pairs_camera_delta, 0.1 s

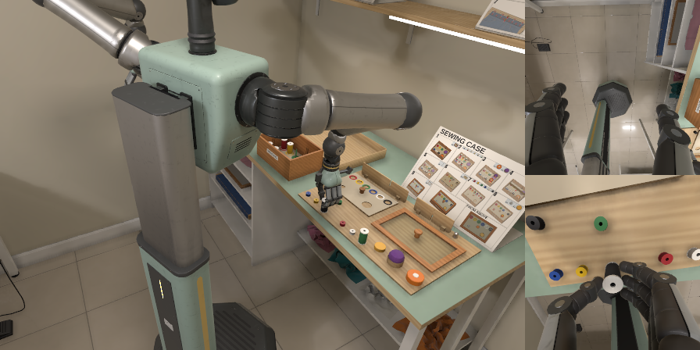R 239 94 1392, -2 83 56, 45 51 -73, 24, tips 0 -21 145, 23 18 146, 0 21 147, -23 18 146. L -453 -318 1427, -1 83 56, 92 -21 34, 126, tips 0 76 145, 23 -74 147, 0 -74 147, -23 -74 147. Base. Camera 917, 2 -83 -56

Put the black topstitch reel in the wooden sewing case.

R: position x=+0 y=-4 z=-3 grip=-15 thumb thumb_x=+0 thumb_y=+3 thumb_z=-2 index index_x=+0 index_y=-1 index_z=+0 middle middle_x=+0 middle_y=-4 middle_z=-2 ring ring_x=+0 ring_y=-1 ring_z=+0 | L: position x=+0 y=+0 z=+0 | base forward=+0 left=+0 turn_left=+0.0
